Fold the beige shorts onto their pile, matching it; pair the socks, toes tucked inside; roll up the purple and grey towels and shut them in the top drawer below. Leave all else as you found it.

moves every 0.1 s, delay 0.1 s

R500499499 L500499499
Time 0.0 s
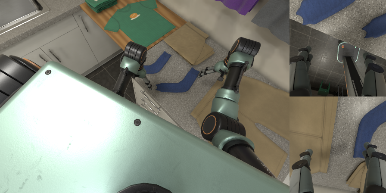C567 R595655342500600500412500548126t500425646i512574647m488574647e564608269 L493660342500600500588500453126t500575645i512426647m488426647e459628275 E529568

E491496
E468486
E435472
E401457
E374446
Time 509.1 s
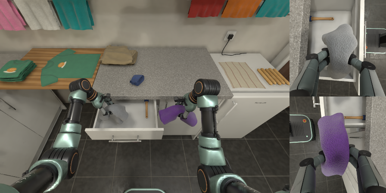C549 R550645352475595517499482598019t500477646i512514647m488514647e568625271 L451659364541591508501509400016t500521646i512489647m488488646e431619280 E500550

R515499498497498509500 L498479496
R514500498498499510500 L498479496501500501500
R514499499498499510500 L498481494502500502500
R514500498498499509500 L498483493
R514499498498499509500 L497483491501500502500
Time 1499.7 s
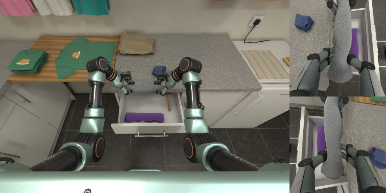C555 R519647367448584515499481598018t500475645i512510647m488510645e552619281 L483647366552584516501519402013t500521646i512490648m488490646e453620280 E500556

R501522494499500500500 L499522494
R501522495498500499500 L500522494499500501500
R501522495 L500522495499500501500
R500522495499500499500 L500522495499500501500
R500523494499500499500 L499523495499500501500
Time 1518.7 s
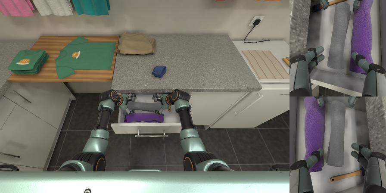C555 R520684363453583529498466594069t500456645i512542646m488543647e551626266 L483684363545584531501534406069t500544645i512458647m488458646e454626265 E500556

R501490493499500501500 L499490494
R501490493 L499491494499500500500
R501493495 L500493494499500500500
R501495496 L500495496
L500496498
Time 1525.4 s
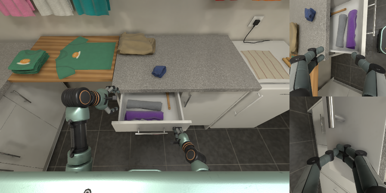C555 R551700328481561577499421562000t500494644i512505646m488501645e563625215 L465639343534581547501550413069t500544646i512458647m488458646e449630247 E500556

R500500516501500501500
R500500517502500500500
R500500517
R500500517501500500500
R500500516m500502501
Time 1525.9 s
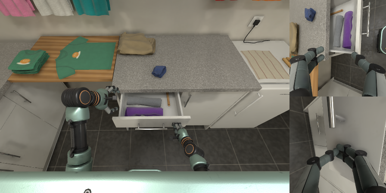C555 R551701335481559579499420560000t500494644i512505646m488501645e563627221 L465639343534581547501550413069t500544645i512458647m488458646e449630247 E500556

R500500516501500500500
R500500515
R500499514501500500500t500499500
R500499513501500500500m500503501
R500499511
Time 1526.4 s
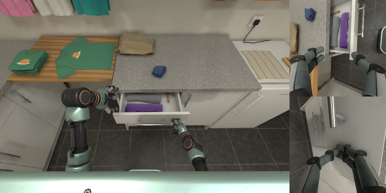C555 R551701342481558580499419559000t500494644i512505646m488501645e562628227 L465639343534581547501550413069t500544645i512458647m488458646e449630246 E500556

R500500509501500500500
R500499508
R500499506
R500499504
hold
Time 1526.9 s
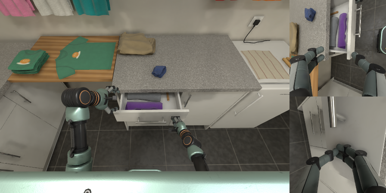C555 R551701345482557580499418558000t500493644i512505646m488501645e562629229 L465639343534581547501550413069t500544646i512458647m488458646e449630246 E500556

hold
R500499504
R500499506
R500499509501500500500
R500499512
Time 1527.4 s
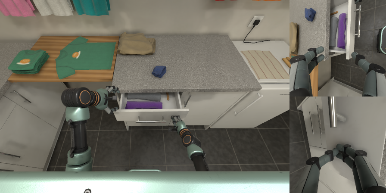C555 R551701347482557580499418558000t500493644i512505646m488501645e562629231 L465639343534581547501550413069t500544646i512458647m488458646e449630247 E500556

R500500514
R500500515501499500500
R500499516502499500500
R500499517502500501500
R500499518
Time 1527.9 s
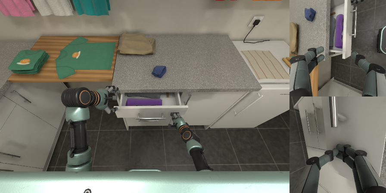C555 R551701354481555581500417556000t500493644i512504646m488501644e562630237 L465639343534581547501550413069t500544646i512458647m488458646e449630246 E500556

R500500518501500500500m500504502
R500500519502500500500
R500500519
R500499519502500500500
R500499518
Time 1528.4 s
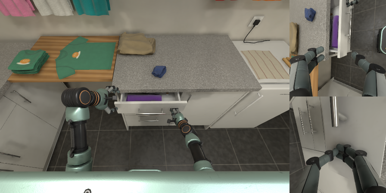C555 R551702362481553583500416554000t500493644i512504646m488501645e562630246 L465639343534581547501550413069t500544646i512458647m488458646e449630246 E500556

R500499518
R500499519502500500500t500499500
R500499519
R500499518
R500499518501500500500
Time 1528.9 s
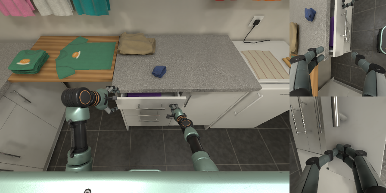C555 R551702371481551584500415552000t500493643i512504646m488501645e562629255 L465639343534581547501550413069t500544646i512458647m488458646e449630246 E500556

R500500519502500500500
R500500518
R500499518502500500500
R499499516
R499499515501499500500
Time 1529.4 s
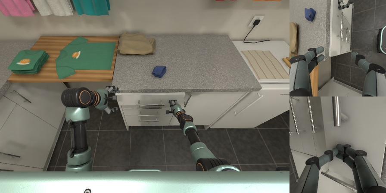C555 R550702379482549585500413550000t500493643i512504646m488501644e562627265 L465639343534581547501550413069t500544646i512458647m488458646e449630246 E500556

R500499514501499500500
R500499513
R500499511501500500500
R500499509
R500499507
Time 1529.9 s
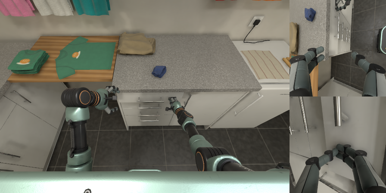C555 R550703385481548586500413548000t500493643i512504646m488501645e562624273 L465639343534581547501550413069t500544646i512458647m488458646e449630246 E500556

R500498506
R500498504501500500500t500501500
hold
R500498502
hold
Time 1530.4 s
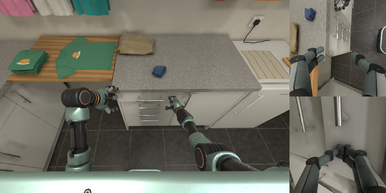C555 R550703386481547586499412548000t500493644i512504646m488501645e562623275 L465639343534581547501550413069t500544646i512458647m488458646e449630246 E500556

hold
R500498503
R500498505499500500500
R500498507
R500498507499500500500
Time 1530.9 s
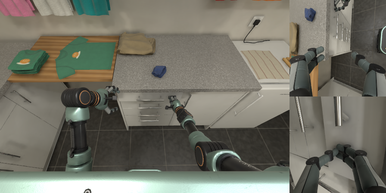C555 R550703388482548586499413549000t500493644i512504646m488502645e562622277 L465639343534581547501550413069t500544646i512458647m488458646e449630246 E500556

R500498507
R500498506499500500500
R500498505
R499499503498500500500t500505498i500496499m500497499
R499498503t500516491i500488494m500488493
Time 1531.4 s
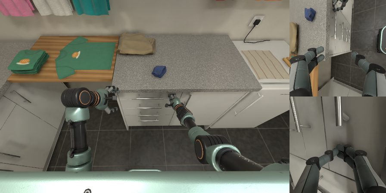C555 R550703390482550585499414550000t500494643i512504646m488503646e562620282 L465639343534581547501550413069t500544646i512458647m488458646e449630246 E500556

R500498503t500519489i500485492m500486492
R500499503t500511494i500491496m500492496
Rt500503498i500497498m500498499
R500498502t500497501i500502501m500504502
Rt500496501i500503501m500505503
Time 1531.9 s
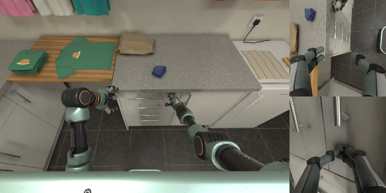C555 R550703392482550584499414551000t500495642i512502645m488500644e562619284 L465639343534581547501550413069t500544646i512458647m488458646e449630246 E500556

R500497502
hold
hold
R499498497499499501500t500499501m500506503 Lt500504500i500496500m500496500
R499497491t500483506i500517505m500523508 Lt500512500i500487500m500487500
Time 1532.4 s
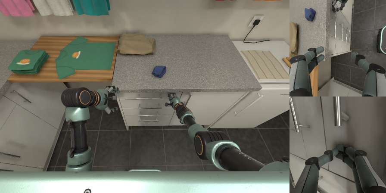C555 R550703391481551584500414552000t500493643i512504645m488501645e562619283 L465639343534581547501550413071t500545646i512457647m488457646e449630246 E500556

R500497485499500500500t500457508i500542507m500547509 Lt500517500i500480500m500479500
R501497480t500438502i500561502m500566503 Lt500525500i500477500m500475500
R500494480499500500500t500446496i500547499m500558499 Lt500520500i500481500m500481500
R500491484499499500500t500470494i500546490m500554490 Lt500511500i500488500m500489500
R500492485498499500500t500490495i500528490m500544484 Lt500505500i500495500m500496500
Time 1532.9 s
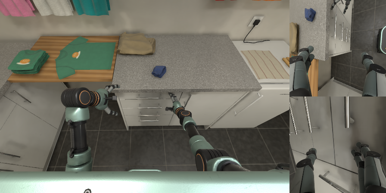C555 R550702382481553583499416554121t500425647i512567650m488559653e562626268 L465638343534581548501550414126t500573646i512427647m488427647e449630247 E500556

R500495482497500500500t500499499i500510496m500537481 Lt500502500
R500497478497500501500i500498501m500508495
R501495476497500501500m500492504
R501493476497499500500i500496502m500486507
R500493477497499500500m500490505
